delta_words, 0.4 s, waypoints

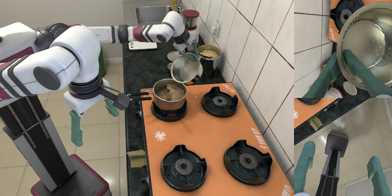R -123 418 334, 0 100 0, -63 0 -78, 100. L 215 566 842, 56 83 7, -71 52 -48, 3. Camera 834, 0 70 71, 100 0 0

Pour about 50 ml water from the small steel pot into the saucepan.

R down 1 near 2 tipaway 0 L left 5 away 5 tipaway 1 tipright 1 close 3
